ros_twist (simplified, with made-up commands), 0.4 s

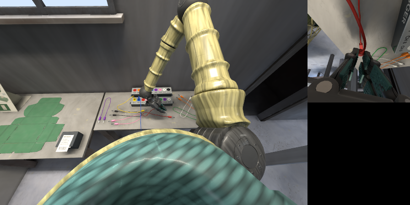R 455 -324 115, -40 -43 -81, 52 -83 18, 13. Base. Head -30 54. Camera 113 -37 840, 50 -29 -81, -51 -86 0

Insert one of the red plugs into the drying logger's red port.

twist: {linear: {x: 0.108, y: 0.051, z: 0.044}, angular: {x: 0.21, y: -0.60, z: -0.31}}
gripper: {position: 0.007}
cmd_vel: {linear: {x: 0.000, y: 0.000}, angular: {z: 0.000}}
head: {pan: 0.00, tilt: 0.00}
